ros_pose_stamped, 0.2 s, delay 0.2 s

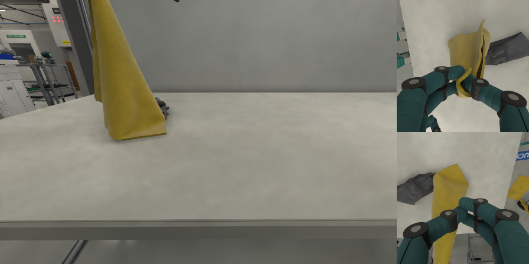R 450 37 1042, 4 36 -93, -100 8 -1, 0, tips 0 -2 142, 12 3 146, -12 3 146. L 510 200 1078, -3 -13 -99, 100 4 -4, 0, tips 0 6 142, 12 -6 144, -12 -9 145. Base. Head 0 25. Camera 187 0 940, 91 0 -42, 0 -100 0
right_pose: {position: {x: 0.4500, y: 0.0369, z: 1.0423}, orientation: {x: -0.668, y: 0.721, z: 0.120, w: 0.141}}
right_gripper: {position: 0.0000}
right_thumb: {thumb_x: 0.0000, thumb_y: -0.0023, thumb_z: 0.1421}
right_index: {index_x: 0.0115, index_y: 0.0031, index_z: 0.1456}
right_middle: {middle_x: -0.0115, middle_y: 0.0033, middle_z: 0.1461}
left_pose: {position: {x: 0.5100, y: 0.2002, z: 1.0782}, orientation: {x: 0.689, y: 0.722, z: -0.056, w: 0.033}}
left_gripper: {position: 0.0000}
left_thumb: {thumb_x: 0.0000, thumb_y: 0.0061, thumb_z: 0.1422}
left_index: {index_x: 0.0115, index_y: -0.0059, index_z: 0.1440}
left_middle: {middle_x: -0.0115, middle_y: -0.0088, middle_z: 0.1449}
base: {forward: 0.0000, left: 0.0000, turn_left: 0.000}
head: {pan: 0.001, tilt: 0.436}

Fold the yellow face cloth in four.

right_pose: {position: {x: 0.4500, y: 0.0370, z: 1.0421}, orientation: {x: -0.668, y: 0.721, z: 0.120, w: 0.141}}
right_thumb: {thumb_x: 0.0000, thumb_y: -0.0055, thumb_z: 0.1438}
right_index: {index_x: 0.0115, index_y: 0.0041, index_z: 0.1466}
right_middle: {middle_x: -0.0115, middle_y: 0.0039, middle_z: 0.1457}
left_pose: {position: {x: 0.5099, y: 0.2001, z: 1.0784}, orientation: {x: 0.689, y: 0.722, z: -0.056, w: 0.033}}
left_thumb: {thumb_x: 0.0000, thumb_y: -0.0164, thumb_z: 0.1278}
left_index: {index_x: 0.0115, index_y: 0.0119, index_z: 0.1351}
left_middle: {middle_x: -0.0115, middle_y: 0.0131, middle_z: 0.1338}
base: {forward: 0.0000, left: -0.0001, turn_left: 0.000}
